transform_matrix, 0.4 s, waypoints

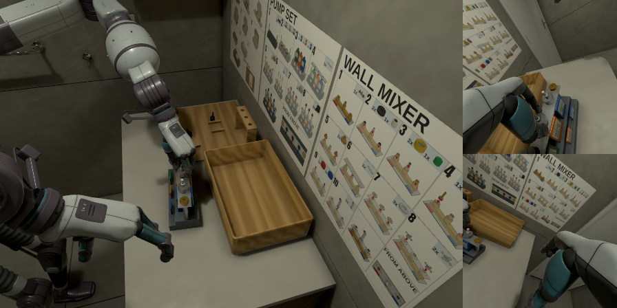R 613 -354 1210, 1 0 -100, 100 0 1, 119, tips 21 -14 152, 30 130 154, 6 130 154. L 695 10 1037, -1 1 -100, -69 72 1, 14, tips 22 -35 153, 23 -82 154, 9 -56 79. Camera 765 -637 1711, 10 72 -69, 99 -11 2
right matrix: -0.001 1.000 0.005 0.613 1.000 0.001 0.002 -0.354 0.002 0.005 -1.000 1.210; gripper: 0.119; thumb: 0.021 -0.014 0.152; index: 0.030 0.130 0.154; middle: 0.006 0.130 0.154
left matrix: -0.724 -0.690 -0.014 0.695 -0.690 0.724 0.005 0.010 0.007 0.013 -1.000 1.037; gripper: 0.014; thumb: 0.022 -0.035 0.153; index: 0.023 -0.082 0.154; middle: 0.009 -0.056 0.079

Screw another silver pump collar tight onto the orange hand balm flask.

right matrix: 0.000 1.000 0.000 0.612 1.000 0.000 0.000 -0.354 0.000 0.000 -1.000 1.210; middle: 0.006 0.130 0.155
left matrix: -0.880 -0.475 -0.009 0.697 -0.475 0.880 -0.005 0.010 0.010 0.000 -1.000 1.040; gripper: 0.000; thumb: 0.022 -0.039 0.152; index: 0.023 -0.078 0.154
